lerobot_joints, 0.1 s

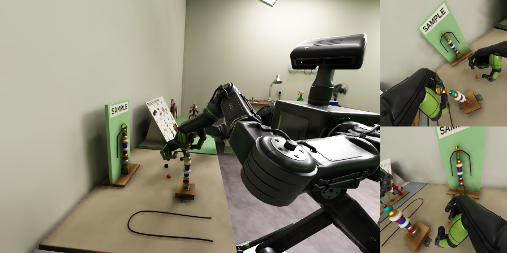R joints 42 44 -42 109 67 -49 56, 509 -69 76, -8 77 -63, 99 10 0, 25, tips 16 19 107, 16 75 108, 6 44 74, -10 40 66, -22 39 60. L joints 90 25 -71 115 56 -103 78, 465 41 176, 6 2 -100, -100 4 -6, 3, tips 18 -34 106, 19 -58 107, 6 -44 65, -10 -42 57, -22 -41 52. Torso joints 295. Base. Camera 494 584 408, -5 -96 -26, -100 4 6
{"right_j1.pos": 42.1, "right_j2.pos": 43.6, "right_j3.pos": -42.2, "right_j4.pos": 108.6, "right_j5.pos": 67.3, "right_j6.pos": -49.1, "right_j7.pos": 56.4, "right_grip.pos": 26, "right_thumb_x.pos": 15.9, "right_thumb_y.pos": 19.2, "right_thumb_z.pos": 106.6, "right_index_x.pos": 16.3, "right_index_y.pos": 74.6, "right_index_z.pos": 107.6, "right_middle_x.pos": 6.0, "right_middle_y.pos": 43.5, "right_middle_z.pos": 74.1, "right_ring_x.pos": -10.1, "right_ring_y.pos": 40.5, "right_ring_z.pos": 66.0, "right_little_x.pos": -21.7, "right_little_y.pos": 39.2, "right_little_z.pos": 59.7, "left_j1.pos": 89.6, "left_j2.pos": 25.1, "left_j3.pos": -71.1, "left_j4.pos": 115.3, "left_j5.pos": 56.3, "left_j6.pos": -103.3, "left_j7.pos": 77.5, "left_grip.pos": 3, "left_thumb_x.pos": 18.1, "left_thumb_y.pos": -33.5, "left_thumb_z.pos": 105.9, "left_index_x.pos": 18.8, "left_index_y.pos": -58.5, "left_index_z.pos": 107.3, "left_middle_x.pos": 6.2, "left_middle_y.pos": -44.3, "left_middle_z.pos": 64.8, "left_ring_x.pos": -10.0, "left_ring_y.pos": -42.3, "left_ring_z.pos": 57.3, "left_little_x.pos": -21.6, "left_little_y.pos": -41.4, "left_little_z.pos": 51.9, "t1.pos": 295.3, "forward.pos": 0.0, "left.pos": 0.0, "turn_left.pos": 0.0}

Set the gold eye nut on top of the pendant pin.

{"right_j1.pos": 42.3, "right_j2.pos": 43.6, "right_j3.pos": -42.1, "right_j4.pos": 108.7, "right_j5.pos": 67.4, "right_j6.pos": -49.2, "right_j7.pos": 56.6, "right_grip.pos": 26, "right_thumb_x.pos": 15.8, "right_thumb_y.pos": 19.3, "right_thumb_z.pos": 106.6, "right_index_x.pos": 16.4, "right_index_y.pos": 75.4, "right_index_z.pos": 107.7, "right_middle_x.pos": 6.2, "right_middle_y.pos": 43.8, "right_middle_z.pos": 73.8, "right_ring_x.pos": -10.1, "right_ring_y.pos": 40.5, "right_ring_z.pos": 66.1, "right_little_x.pos": -21.5, "right_little_y.pos": 39.3, "right_little_z.pos": 59.7, "left_j1.pos": 90.2, "left_j2.pos": 24.5, "left_j3.pos": -71.8, "left_j4.pos": 115.0, "left_j5.pos": 56.5, "left_j6.pos": -103.0, "left_j7.pos": 78.1, "left_grip.pos": 0, "left_thumb_x.pos": 18.2, "left_thumb_y.pos": -35.1, "left_thumb_z.pos": 104.5, "left_index_x.pos": 18.9, "left_index_y.pos": -55.3, "left_index_z.pos": 105.8, "left_middle_x.pos": 6.2, "left_middle_y.pos": -43.8, "left_middle_z.pos": 65.1, "left_ring_x.pos": -9.7, "left_ring_y.pos": -42.3, "left_ring_z.pos": 57.2, "left_little_x.pos": -21.3, "left_little_y.pos": -41.4, "left_little_z.pos": 51.8, "t1.pos": 293.4, "forward.pos": 0.0, "left.pos": 0.1, "turn_left.pos": 0.0}
